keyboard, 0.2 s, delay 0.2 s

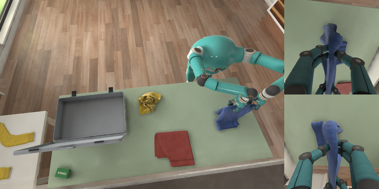R 707 1067 369, 1 100 -9, -12 9 99, 4, tips 0 -10 143, 12 11 145, -12 12 145. L 860 1065 389, 2 100 -9, 13 -9 -99, 4, tips 0 11 143, 12 -10 145, -12 -10 145. Base. Camera 1269, 0 91 42, 100 0 0

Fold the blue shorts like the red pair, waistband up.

R> x4 L> x4
